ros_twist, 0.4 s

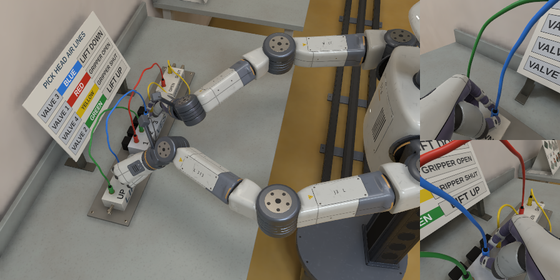R 803 -67 84, 65 9 -75, 20 -98 6, 2, tips 16 36 124, 15 60 126, 7 45 63, -10 43 57, -22 42 51. L 836 149 84, 46 -44 -77, -68 -73 1, 2, tips 16 -35 125, 16 -59 127, 7 -45 64, -10 -43 57, -22 -41 51. Base. Camera 480 794 1099, 8 -61 -79, -99 -13 -1

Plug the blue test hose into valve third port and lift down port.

right_twist: {linear: {x: 0.000, y: 0.000, z: -0.001}, angular: {x: 0.00, y: 0.00, z: 0.00}}
right_gripper: {position: 0.000}
right_thumb: {thumb_x: -0.001, thumb_y: 0.011, thumb_z: -0.004}
right_index: {index_x: 0.003, index_y: -0.011, index_z: -0.007}
right_middle: {middle_x: -0.002, middle_y: 0.000, middle_z: 0.000}
right_ring: {ring_x: 0.000, ring_y: 0.000, ring_z: -0.003}
right_little: {little_x: 0.000, little_y: 0.000, little_z: 0.000}
left_twist: {linear: {x: 0.000, y: 0.001, z: -0.001}, angular: {x: 0.00, y: -0.01, z: 0.00}}
left_gripper: {position: 0.000}
left_thumb: {thumb_x: 0.003, thumb_y: -0.013, thumb_z: -0.006}
left_index: {index_x: 0.004, index_y: 0.017, index_z: -0.008}
left_middle: {middle_x: 0.000, middle_y: 0.000, middle_z: -0.003}
left_ring: {ring_x: 0.000, ring_y: 0.000, ring_z: -0.003}
left_little: {little_x: -0.001, little_y: 0.000, little_z: 0.003}
cmd_vel: {linear: {x: 0.000, y: 0.000}, angular: {z: 0.000}}
